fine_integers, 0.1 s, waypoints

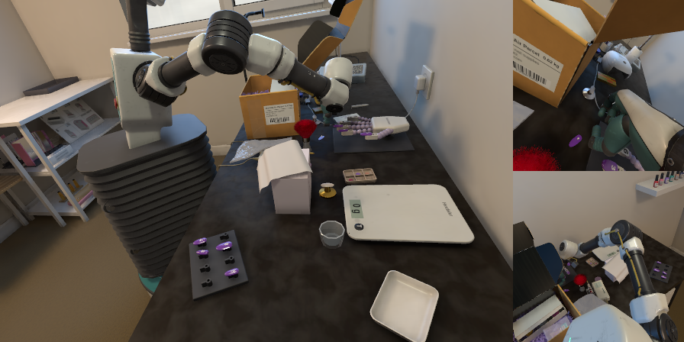R 545 -381 792, -2 9 -100, 61 79 6, 9, tips 18 30 106, 18 64 108, 6 44 74, -10 40 66, -21 39 60. Base. Camera -5 -1057 1195, 31 78 -55, 87 -46 -16
54451,-38121,79193,-9970,-29220,-1248,860,1763,3013,10641,1810,6390,10780,632,4356,7406,-982,4021,6629,-2126,3896,5986,0,0,0

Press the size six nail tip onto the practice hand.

53951,-38311,79219,-8595,-29768,-1075,1070,1689,2660,10630,1813,6165,10725,630,4357,7444,-982,4021,6529,-2065,3899,5973,19,37,10
